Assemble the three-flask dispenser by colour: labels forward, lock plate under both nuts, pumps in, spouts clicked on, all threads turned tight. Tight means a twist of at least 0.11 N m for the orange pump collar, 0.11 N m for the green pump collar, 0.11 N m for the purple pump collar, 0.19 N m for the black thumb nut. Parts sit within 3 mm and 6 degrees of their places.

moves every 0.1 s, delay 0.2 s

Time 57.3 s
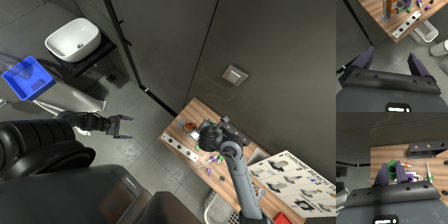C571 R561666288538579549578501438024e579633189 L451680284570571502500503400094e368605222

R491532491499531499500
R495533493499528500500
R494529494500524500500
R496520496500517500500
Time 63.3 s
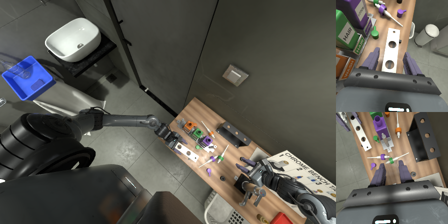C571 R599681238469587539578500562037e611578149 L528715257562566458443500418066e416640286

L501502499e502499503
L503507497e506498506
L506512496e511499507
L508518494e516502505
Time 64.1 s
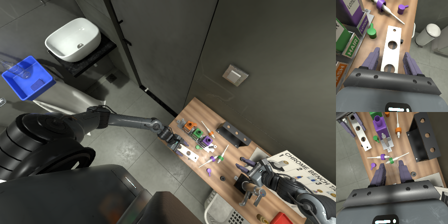C571 R599681238469587539579500562037e611578149 L532723254562566457443500418066e422641288

hold
L500500500500500500470
hold
hold
hold
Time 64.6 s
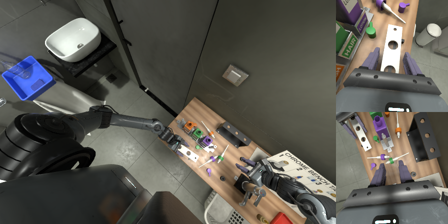C571 R599681238469587539579500562037e611578149 L533725254562566458443500418066e425641289

hold
hold
hold
hold
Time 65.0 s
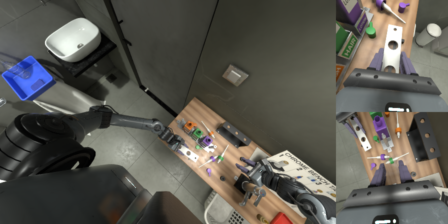C571 R599681238469587539579500562037e611578149 L533725254562566458443500418045e425641289

L500494500e499496507
L501485501e498492514
L503473503
L506463504500502500500
L512456507500503500500
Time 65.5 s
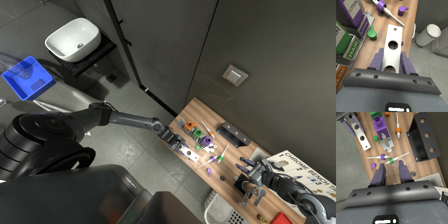C571 R599681238469587539579500562037e611578149 L533720254562566458443500418045e424639292

L517454511500503500500
L522456515499504500500
L527460519499504500500
L532464521500504500500
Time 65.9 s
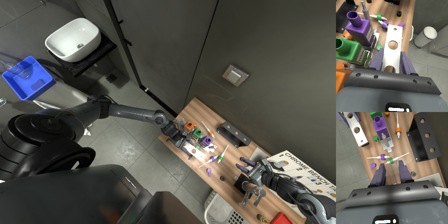C571 R599681238469587539579500562037e611578149 L539701258560566456440500420045e425635299

L534469522500504500500
L532484522500503500500
L529499521500503500500
L521507514
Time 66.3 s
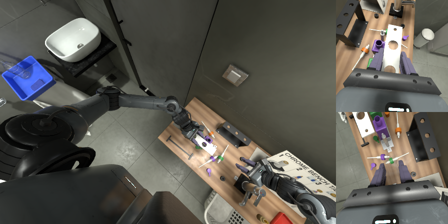C571 R599681238469587539579500562037e611578149 L553687268558566452436500423045e437630307

L512508508
L504507503
hold
hold
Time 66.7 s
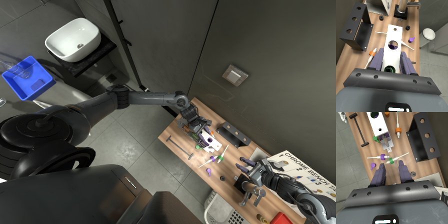C571 R599681238469587539579500562037e611578149 L560689273556566450434500425045e448628308

L500500500
hold
L500500500500501500500
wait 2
L500504500
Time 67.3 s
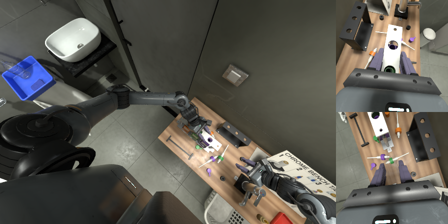C571 R599681238469587539579500562037e611578149 L560690273556566450434500425045e449628308

L500507500
L500508499
L500508500
L500509500
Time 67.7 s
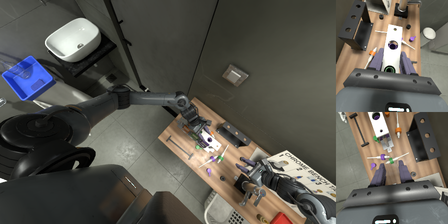C571 R599681238469587539579500562037e611578149 L560691273556566450433500425045e449628308

L500508500
L500508500
L500507500
L500506500
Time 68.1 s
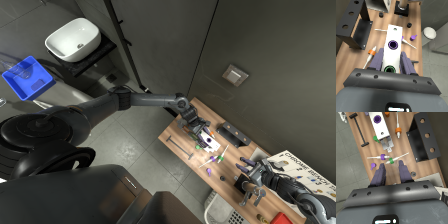C571 R599681238469587539579500562037e611578149 L560695273556566450433500425045e450629307

L500506500
L500504500
L500503500
hold
